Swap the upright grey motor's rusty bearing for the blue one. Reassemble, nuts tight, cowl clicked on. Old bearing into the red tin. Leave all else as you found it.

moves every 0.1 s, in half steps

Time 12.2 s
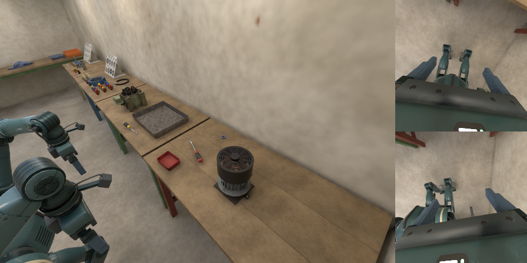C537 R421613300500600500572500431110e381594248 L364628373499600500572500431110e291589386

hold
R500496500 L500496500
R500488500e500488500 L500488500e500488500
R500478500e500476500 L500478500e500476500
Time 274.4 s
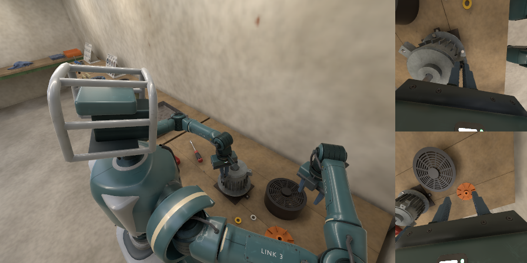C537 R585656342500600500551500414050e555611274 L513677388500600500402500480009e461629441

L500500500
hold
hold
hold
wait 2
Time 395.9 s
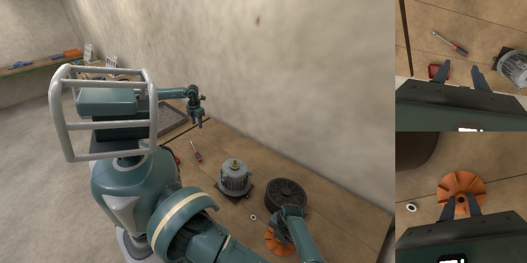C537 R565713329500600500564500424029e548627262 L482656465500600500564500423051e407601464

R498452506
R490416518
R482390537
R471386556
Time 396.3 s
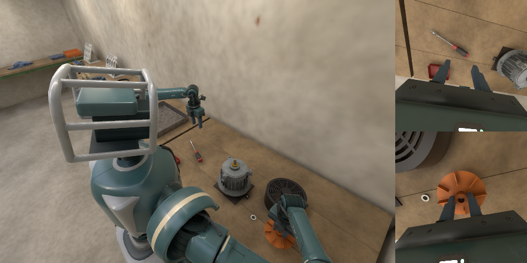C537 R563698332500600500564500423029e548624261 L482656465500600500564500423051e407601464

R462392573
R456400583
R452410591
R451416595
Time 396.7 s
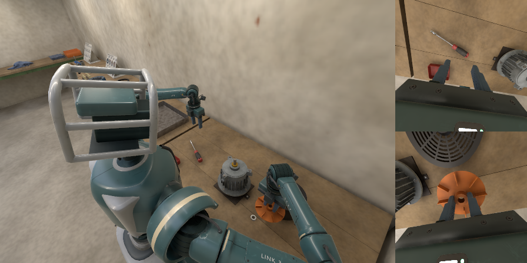C537 R554677349500600500564500424029e555622273 L482656465500600500564500423051e407601464

R449422601e530480607
R446428604e523476619
R445434605
R443438609
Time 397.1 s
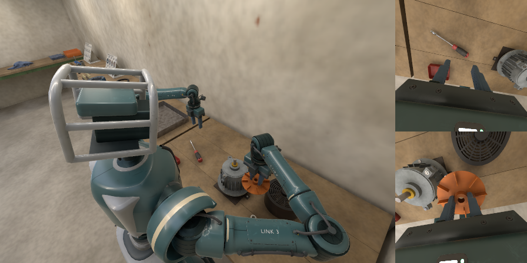C537 R544662370500600500564499423029e560618298 L482656465500600500564500423051e407602464

R441446610
R440458614502500501500e480464627
R445480603e474462606 Le500498500
R459506580e476482579
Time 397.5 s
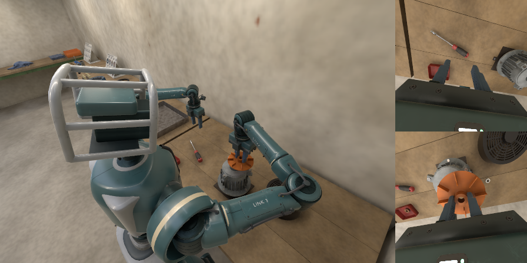C537 R532653393500600499564499423029e556611323 L482656465500600500564500423051e407601464

R476522547e483502545
R490522521
R499516504
R501512498
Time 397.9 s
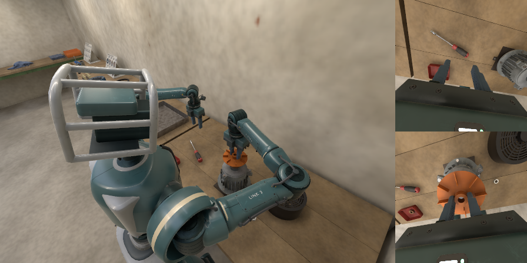C537 R528656399500600500564500423029e554612329 L482656465500600500564500423051e407601464

R501510498
hold
hold
hold
R500502500
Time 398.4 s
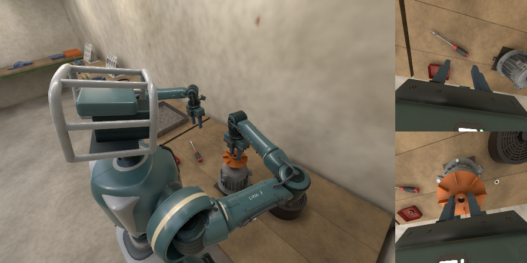C537 R528658399500600500564500423029e554613329 L482656465500600500564500423051e407601464

R498506499
R498510499
R500510500
R500510500
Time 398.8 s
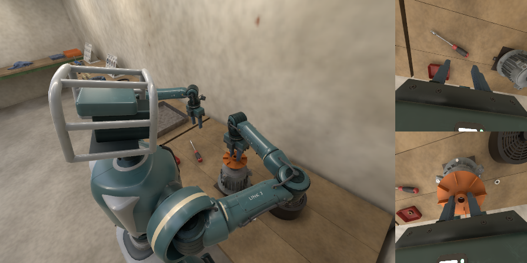C537 R528659399500600500564500423029e554614329 L482656465500600500564500423051e407601464

R500510500
R500508500
R500504500
hold
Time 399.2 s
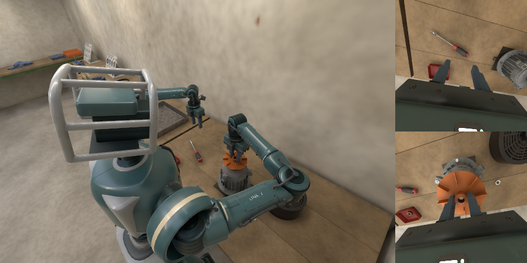C537 R528661399500600500564500423029e554614329 L482656465500600500564500423051e407601464

hold
R500520500
R500536500
R500534500
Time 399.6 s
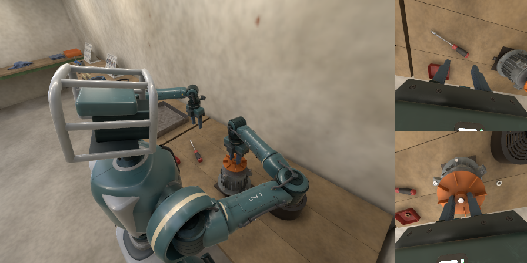C537 R528666399500600500564500423029e554616328 L482656465500600500564500423051e407601464

R500518500
hold
hold
R500502500499500502500
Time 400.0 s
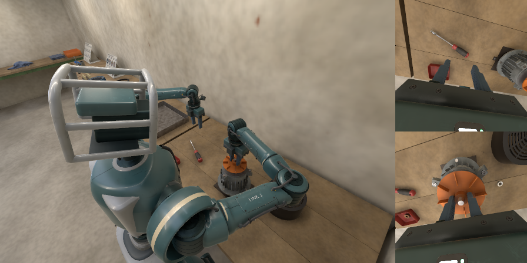C537 R528667399500600500564500423029e554617328 L482656465500600500564500423051e407601464

hold
hold
R500502500500500500511
hold
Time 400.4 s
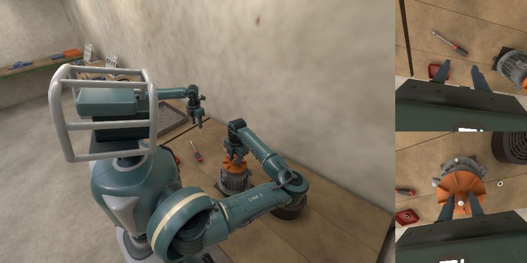C537 R528667399500600500564500423039e554617328 L482656465500600500564500423051e407601464

hold
hold
R500496500
R500474500
R501452496
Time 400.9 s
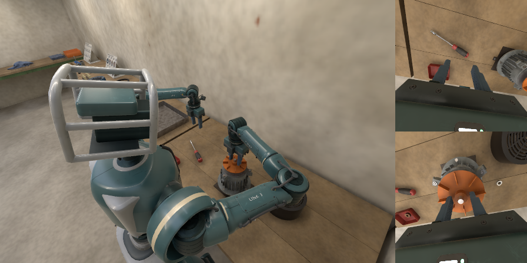C537 R528664399500600500564500423040e554617328 L482656465500600500564500423051e407601464

R508446475
R518458447
R531476416
R538496393
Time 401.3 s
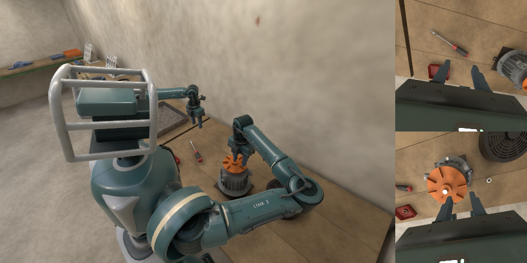C537 R533657386500600500564500423040e557613319 L482656465500600500564500423051e407601464

R540522387
R538544393
R533568405498500499500
R528586417
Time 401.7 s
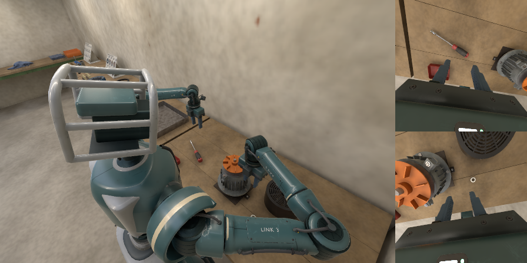C537 R540667365500600500564500423040e559617295 L482656465500600500564500423051e407601464

R523602433
R518612447
R512618463e487534466
R511618475
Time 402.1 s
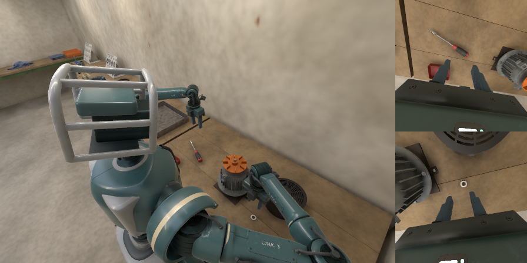C537 R543688356500600500564500424040e557625282 L482656465500600500564500423051e407601464

R504612485
R502598491
R500564497
R500530500
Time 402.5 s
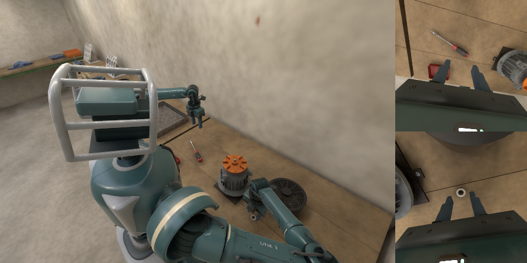C537 R544708353500600500565500424040e555632282 L482656465500600500564500423051e407601464

R500512500
R500510500
hold
hold
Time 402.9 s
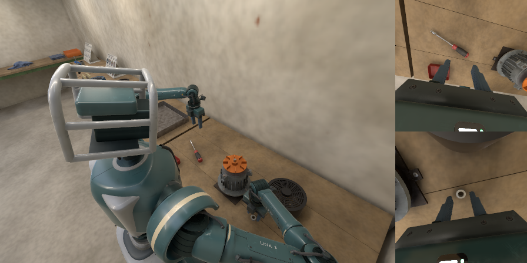C537 R544710353500600500565500424040e555633282 L482656465500600500564500423051e407601464

hold
R502508501
R502518501
R500526503
R499524502
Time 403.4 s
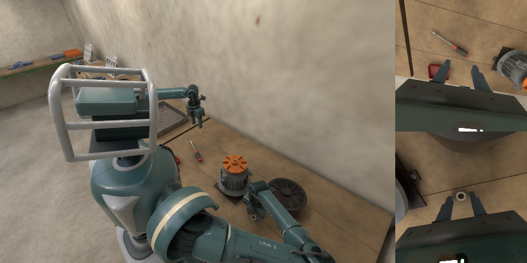C537 R544713354500600500564500424040e555634283 L482656465500600500564500423051e407601464

R500518500
R501512498
R500506500
hold
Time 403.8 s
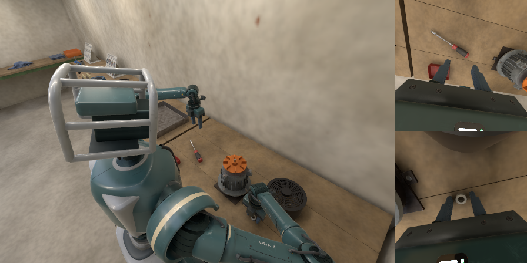C537 R544716354500600500564500424040e554636283 L482656465500600500564500423051e407601464

hold
hold
R500500500500500500460
hold
hold
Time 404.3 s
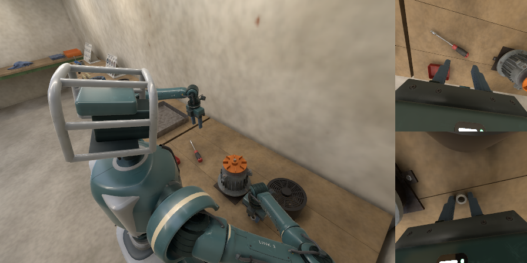C537 R544716354500600500564500424027e554636283 L482656465500600500564500423051e407601464

hold
hold
hold
R500494500
R500482500
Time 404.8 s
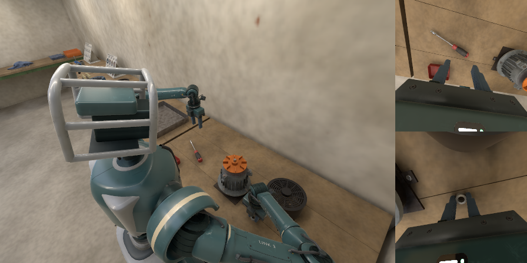C537 R544716354500600500564500424024e554635283 L482656465500600500564500423051e407601464

R500454500
R499418504
R497392510
R494380516
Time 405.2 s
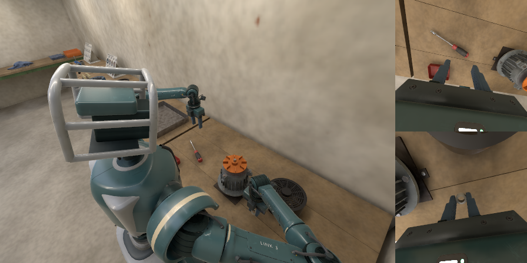C537 R544703354500600500564500424024e556630282 L482656465500600500564500423051e407601464

R491378526
R486380538e516454537
R480388551
R477396564
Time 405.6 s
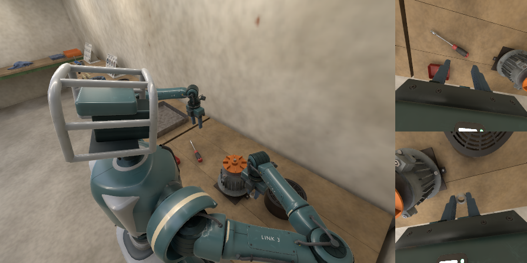C537 R541675362500600500564500423024e559621289 L482656465500600500564500423051e407601464

R473410579
R470422592
R463440602
R460458610502500501500
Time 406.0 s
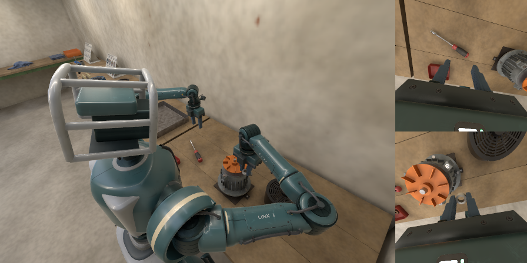C537 R536660378500600499564499423024e559615310 L482656465500600500564500423051e407601464

R462480604
R471498588
R481510557
R492514525
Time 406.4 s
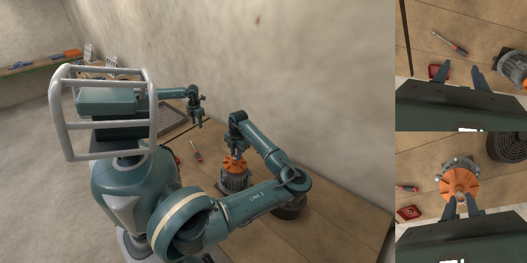C537 R529656398500600499564500423024e554613329 L482656465500600500564500423051e407601464

R499514504
R501514498
R502510501
R500506500
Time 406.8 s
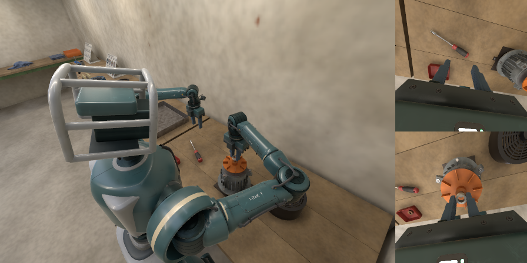C537 R528659399500600500564500423024e554614329 L482656465500600500564500423051e407601464

R500502500
hold
hold
R500502500
R500506500
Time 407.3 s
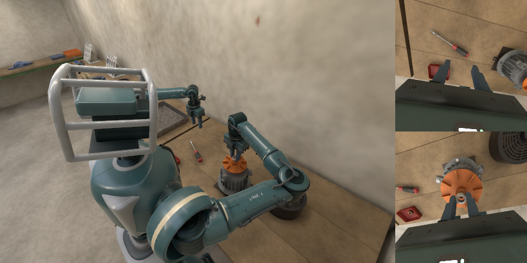C537 R528660399500600500564500423024e554615329 L482656465500600500564500423051e407601464

R500510500
R500512500
R500512500
R500512500
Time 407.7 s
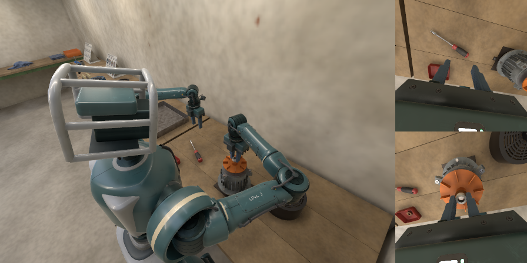C537 R528662399500600500564500423024e554616329 L482656465500600500564500423051e407601464

R500512500
R500512500
R500510500
R500512500
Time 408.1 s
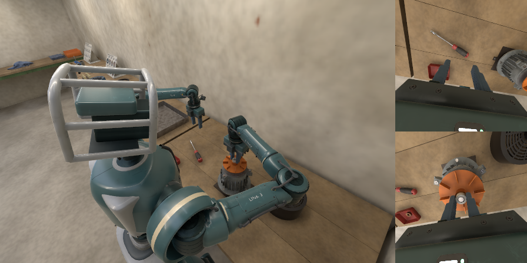C537 R528664399500600500564500423024e554617328 L482656465500600500564500423051e407601464

R500514500
R500500500
hold
hold
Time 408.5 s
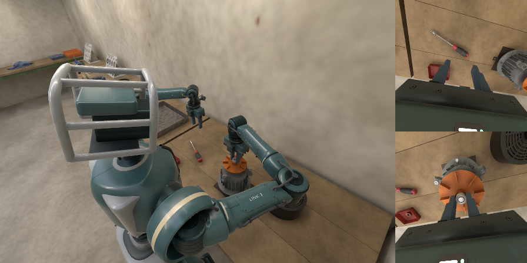C537 R528664399500600500564500423024e554617328 L482656465500600500564500423051e407601464

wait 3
R500506500
R500510500
R500514500
R500518500
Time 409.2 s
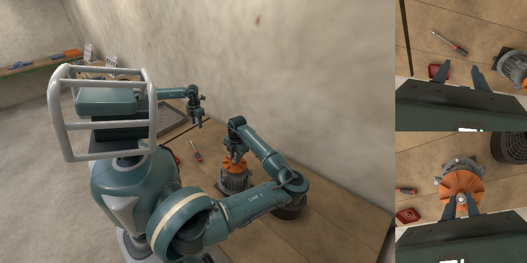C537 R528664399500600501564500423024e554617328 L482656465500600500564500423051e407601464

R500524500
R500526500
R500526500
R500526500
hold
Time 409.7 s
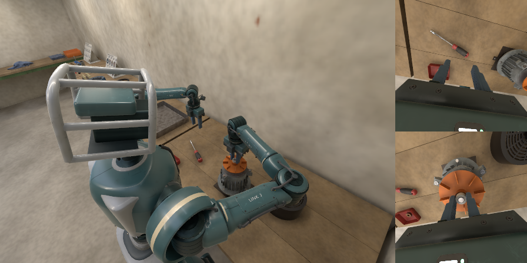C537 R528664399501600501564500423024e554617328 L482656465500600500564500423051e407601464

hold
R500514500
R500506500
R500500500
R500496500
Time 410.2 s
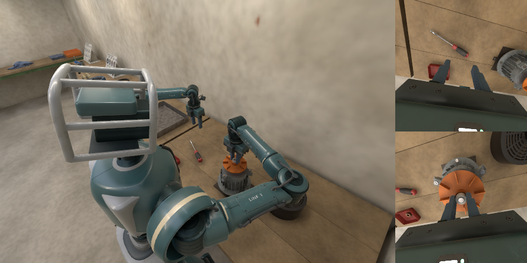C537 R528664399500600500564500423024e554617329 L482656465500600500564500423051e407601464

hold
hold
R500496500500500500536
hold
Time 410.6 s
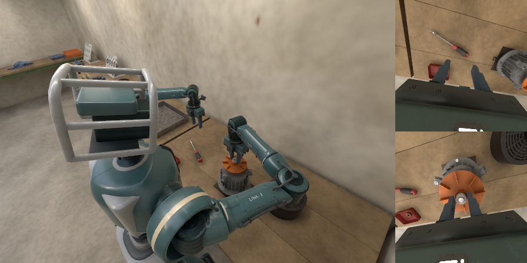C537 R528664399500600500564500423034e554617328 L482656465500600500564500423051e407601464

hold
R500500500
hold
hold
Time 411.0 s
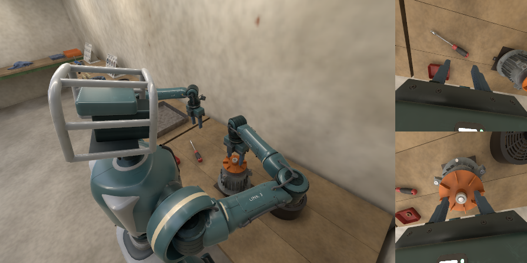C537 R528664399500600500564500423060e554616329 L482656465500600500564500423051e407601464

R500494500
R500482500
R511468493
R531460485500502500500
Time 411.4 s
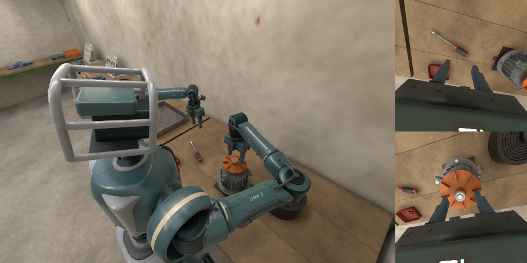C537 R530659398500600500564500423060e554615328 L482656465500600500564500423051e407601464

R561470468499504502500
R593492455500506500500
R612516445500506500500
R614534442500506500500
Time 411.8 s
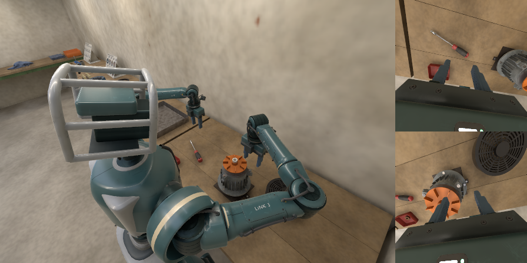C537 R549658389499600500561500421060e558614317 L482656465500600500564500423051e407601464

R613544444498506499500
R609552445498506499500
R606558448498506499500
R601568449500506500500
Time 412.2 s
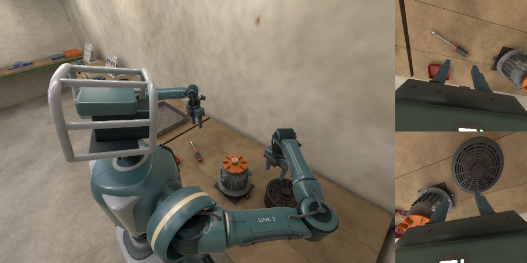C537 R571669378499600499558500418060e559618304 L482656465500600500564500423051e407601464

R590576455501506498500
R569582464501506498500
R544568479
R518542491
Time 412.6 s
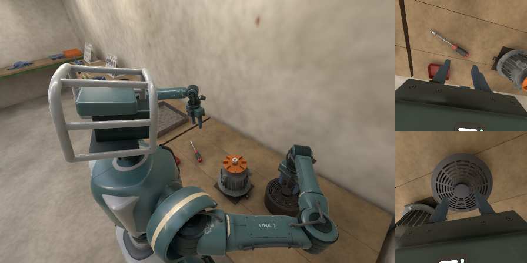C537 R584684371499600500555501417060e559624300 L482656465500600500564500423051e407601464

R503520500
R499512502
R500508500
R500504500
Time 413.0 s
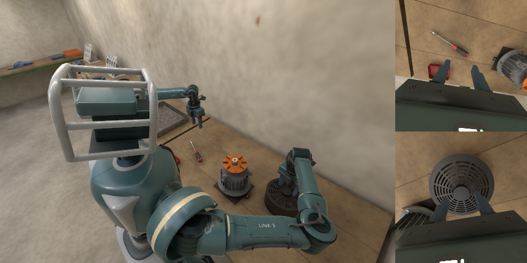C537 R584687371500600500555500417060e559625300 L482656465500600500564500423051e407601464

hold
hold
R500512500
R500524500
R498534499
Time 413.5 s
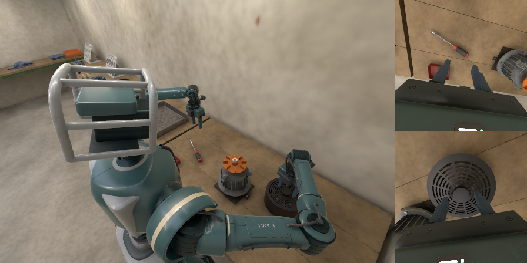C537 R584690371500600500555500417060e558626300 L482656465500600500564500423051e407601464

R500532500
R500524500
R500514500
hold
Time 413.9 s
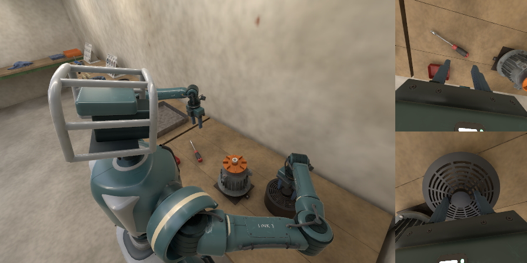C537 R584694371500600500555500417060e558628301 L482656465500600500564500423051e407601464

hold
hold
R500500500500500500460
R500500500500500500460
R500500500500500500460
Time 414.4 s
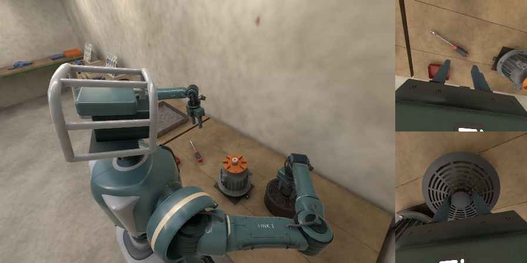C537 R584694371500600500555500417047e558628301 L482656465500600500564500423051e407601464

R500500500500500500460
R500500500500500500490
R500500500500500500490
R500494500500500500490
R500482500
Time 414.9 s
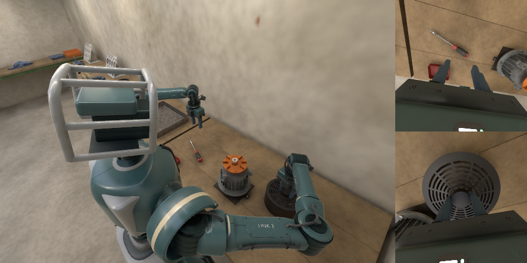C537 R584694371500600500555500417041e558628301 L482656465500600500564500423051e407601464

R499452502
R495412503
R489378507500498500500
R481368510500496500500
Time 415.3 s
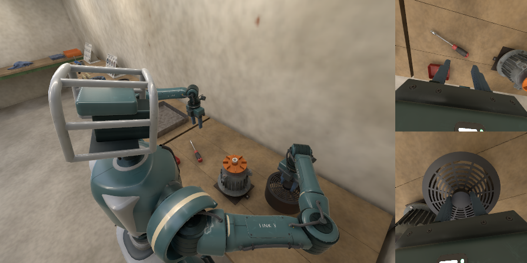C537 R583678372500600500556500417041e559622300 L482656465500600500564500423051e407601464

R467370517500494500500
R455374522
R444378529500496500500
R435386534499496502500e497444534
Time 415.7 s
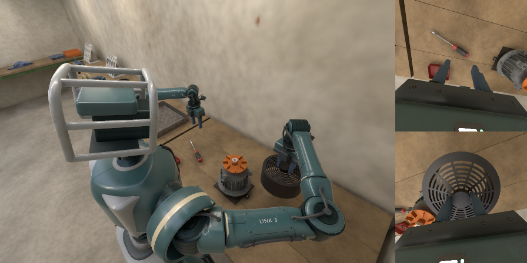C537 R574652376500600500558500419041e560612303 L482656465500600500564500423051e407601464

R422398539499494502500e492428540
R411408543500494500500e486416541
R402422548500494500500e481426547
R394432554e476430553
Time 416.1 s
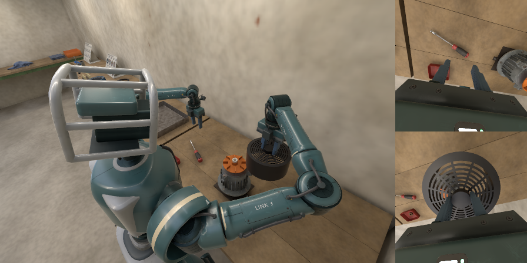C537 R557633385500600500561500421041e557596312 L482656465500600500564500423051e407601464

R387458556500496500500e474452562
R384482557500496500500e473470566
R398516550e478494560
R424550538502496501500e488514545
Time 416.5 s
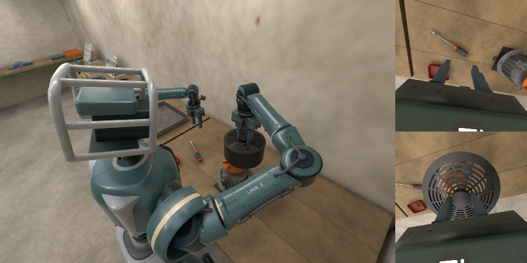C537 R534629396501600499563499422041e552589325 L482656465500600500564500423051e407601464

R455576522
R482584509
R499580502
R503570500
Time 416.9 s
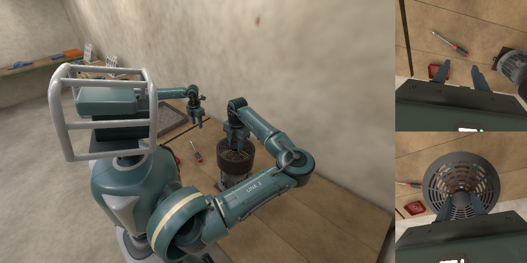C537 R528645399500600500564500423041e553597328 L482656465500600500564500423051e407601464

R500554500
R498532499
R500512500
R500502500
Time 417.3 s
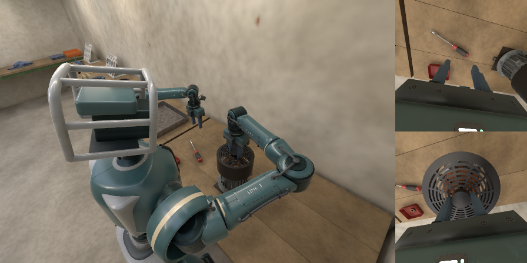C537 R528653399500600500564500423041e553601328 L482656465500600500564500423051e407601464

hold
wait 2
R500500500
R500504500
R500510500
